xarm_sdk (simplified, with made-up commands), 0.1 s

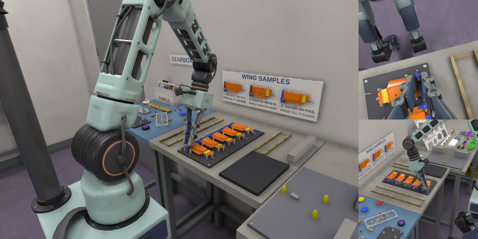R 379 123 39, -34 0 -94, 0 100 0, 14. Base. Camera -116 -423 423, 59 71 -38, 75 -66 -7
arm.set_servo_cartesian([379.1, 122.7, 38.9, -179.9, -20.1, 179.7])
arm.set_gripper_position(87)
base.move(0.0, 0.0, 0.0)

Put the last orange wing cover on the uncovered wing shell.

arm.set_servo_cartesian([379.1, 122.7, 42.9, -179.9, -20.1, 179.7])
